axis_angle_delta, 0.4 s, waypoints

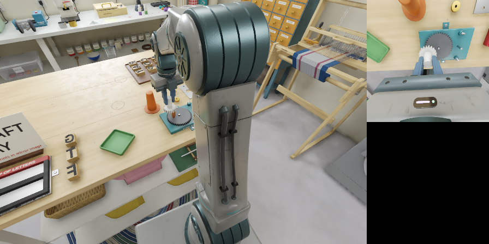R 492 -29 134, 0 0 -100, 14 -99 0, 21. Base. Head -23 47. Camera -18 120 568, 63 -26 -73, -38 -92 0

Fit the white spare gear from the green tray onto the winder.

position: 1.1 -10.9 -0.9; rotation: -0.17 0.11 0.98 0.8; gripper: 0.0
head: 0.1 -0.1
